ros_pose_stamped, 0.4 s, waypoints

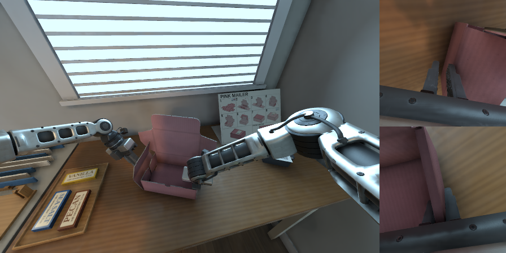R 437 -11 20, 36 -3 -93, -10 -99 -1, 9. L 468 263 81, -4 -44 -89, -9 -89 45, 15. Base. Camera 126 5 548, 80 5 -59, 6 -100 0
right_pose: {position: {x: 0.4374, y: -0.0111, z: 0.0200}, orientation: {x: 0.981, y: -0.052, z: 0.185, w: 0.007}}
right_gripper: {position: 0.0094}
left_pose: {position: {x: 0.4676, y: 0.2626, z: 0.0812}, orientation: {x: 0.972, y: -0.051, z: -0.011, w: 0.229}}
left_gripper: {position: 0.0148}
base: {forward: 0.0000, left: 0.0000, turn_left: 0.000}

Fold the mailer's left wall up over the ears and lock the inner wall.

right_pose: {position: {x: 0.4363, y: -0.0116, z: 0.0109}, orientation: {x: 0.979, y: -0.050, z: 0.196, w: 0.011}}
right_gripper: {position: 0.0084}
left_pose: {position: {x: 0.4671, y: 0.2490, z: 0.0862}, orientation: {x: 0.972, y: -0.050, z: -0.012, w: 0.231}}
left_gripper: {position: 0.0698}
base: {forward: 0.0000, left: -0.0001, turn_left: 0.000}
